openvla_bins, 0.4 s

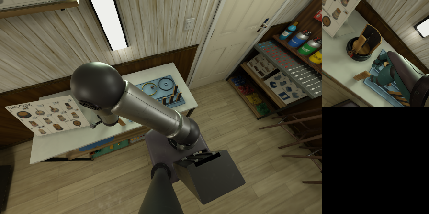R -324 67 769, 0 43 90, -49 -79 38, 23, tips 15 27 124, 24 65 125, 6 65 125, -10 40 67, -21 39 60. Base. Camera 918, 0 -43 -90

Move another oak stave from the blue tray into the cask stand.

127 132 136 128 128 131 60 128 128 128 128 128 128 128 128 128 128 128 128 128 128 128 128 128 128
